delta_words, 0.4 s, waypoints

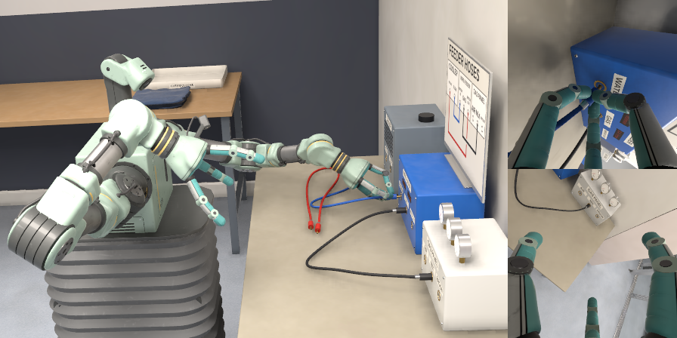R -72 530 1276, 78 62 4, 23 -23 -95, 142, tips 0 -82 147, 71 41 147, -71 41 147. L 339 814 1832, 80 52 -31, 60 -66 45, 7, tips 0 8 143, 12 -3 145, -13 -5 145. Base. Camera 880, -2 36 93, 100 6 0

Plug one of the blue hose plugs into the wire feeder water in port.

R right 0m500500500 L right 12 up 1 close 7t500493496i478504487m520508488 B500500500
